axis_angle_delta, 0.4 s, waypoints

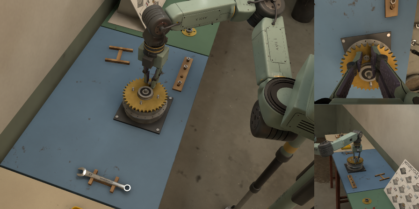R 634 -45 107, 0 0 -100, -100 -2 0, 19. Base. Camera 337 621 903, 23 -57 -79, -89 -46 8

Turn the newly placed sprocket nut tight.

position: 0.4 0.2 0.0; rotation: 0.00 0.00 1.00 46.9; gripper: 1.8
base: 0.0 0.0 0.0
